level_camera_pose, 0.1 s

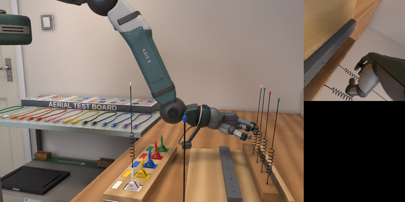R 280 249 773, 74 24 -63, 65 0 76, 16, tips 17 25 106, 17 69 108, 7 43 74. Base. Camera 342, 0 19 98, 100 1 0
R570562443574524437565500576016t500500500i500500500m500500500 B500500500

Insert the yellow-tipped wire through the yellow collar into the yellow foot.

R570563443574524437565501576016t500500501
